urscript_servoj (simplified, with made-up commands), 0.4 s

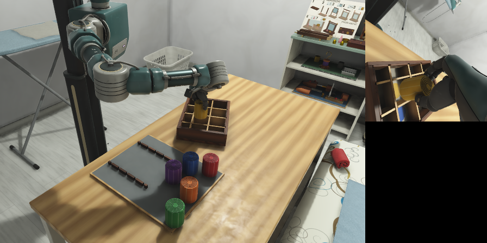R joints 85 48 -88 85 131 -83 -112, 510 -115 138, 14 29 -95, -77 63 8, 35, tips 17 21 125, 21 72 126, 4 71 126, -10 40 66, -21 39 59. Torso joints 635. Base. Camera 688 -1043 689, -21 80 -56, 96 28 4
servoj([1.4759, 0.8325, -1.5318, 1.4828, 2.2930, -1.4501, -1.9621])
rq_move(162)
set_thumb([0.017, 0.021, 0.125])
set_index([0.021, 0.072, 0.126])
set_middle([0.004, 0.071, 0.126])
set_ring([-0.010, 0.040, 0.066])
set_little([-0.021, 0.039, 0.059])
set_torso([0.635])
set_base([0.000, 0.000, 0.0000])

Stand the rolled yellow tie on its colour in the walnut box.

servoj([1.4575, 0.8053, -1.5381, 1.4739, 2.2807, -1.4292, -1.9761])
rq_move(171)
set_thumb([0.017, 0.023, 0.124])
set_index([0.021, 0.070, 0.126])
set_middle([0.004, 0.070, 0.126])
set_ring([-0.010, 0.040, 0.065])
set_base([0.000, 0.000, 0.0001])
